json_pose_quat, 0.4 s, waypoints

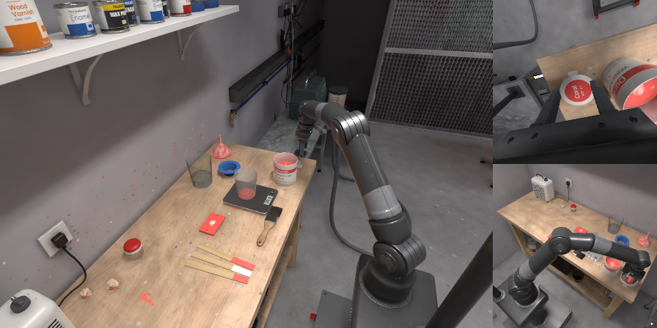R 485 -502 114, 2 0 -100, 1 100 0, 58. Camera 244 702 876, 35 -74 -58, -91 -40 -3
{"arm": {"position": [0.485, -0.502, 0.114], "rotation": [0.010, 0.005, 1.000, -0.001], "gripper": 0.058}}

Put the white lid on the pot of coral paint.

{"arm": {"position": [0.485, -0.511, 0.040], "rotation": [0.000, 0.005, 1.000, -0.003]}}
